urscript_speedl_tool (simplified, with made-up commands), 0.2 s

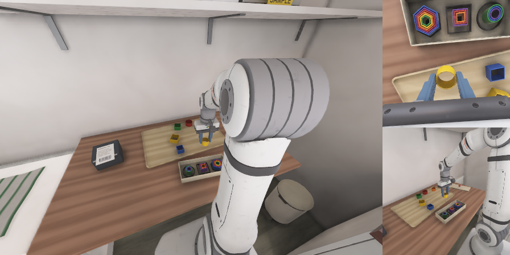R 73 467 485, 0 100 1, -98 0 -22, 38. Base. Camera 560, 0 62 78, 100 0 0

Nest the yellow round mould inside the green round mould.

speedl(in_tool([0.169, 0.176, 0.003, 0.01, 0.03, 0.00]), a=5)
rq_move(172)
set_base([0.000, 0.000, 0.00])
